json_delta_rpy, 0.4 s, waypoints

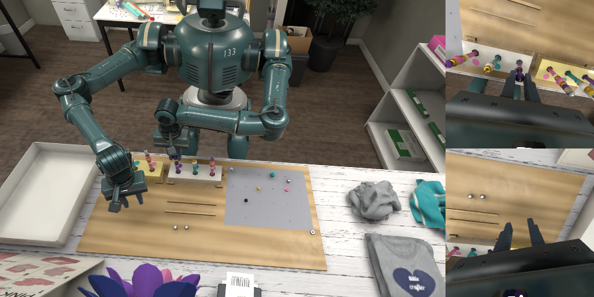R 541 -200 942, 0 -1 -100, 35 -94 1, 32. L 360 -104 947, 0 -1 -100, 0 -100 1, 18. Base. Camera 886 74 1647, -64 -2 -77, -6 100 3

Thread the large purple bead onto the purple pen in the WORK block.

{"right": {"position": {"x": 0.0, "y": 0.1, "z": 0.0}}, "left": {"position": {"x": -1.0, "y": 0.0, "z": -20.1}, "grip": 0.12}, "base": {"forward": 0.1, "left": -0.1, "turn_left": 0.0}}
